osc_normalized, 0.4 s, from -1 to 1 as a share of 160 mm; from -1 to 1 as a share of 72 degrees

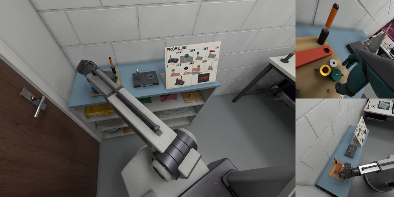R 688 76 58, 0 1 -100, 8 -100 -1, 53, tips 15 14 122, 24 82 123, 6 82 123, -9 31 78, -18 33 71. Camera 18 135 690, 51 -29 -81, -49 -87 0

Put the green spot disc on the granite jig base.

[0.032, -0.020, -0.027, -0.002, 0.000, -0.169, -0.14, 0.000, 0.000, 0.000, 0.000, 0.000, 0.000, 0.000, 0.000, 0.000, 0.000, 0.000, 0.000, 0.000, 0.000, 0.000]
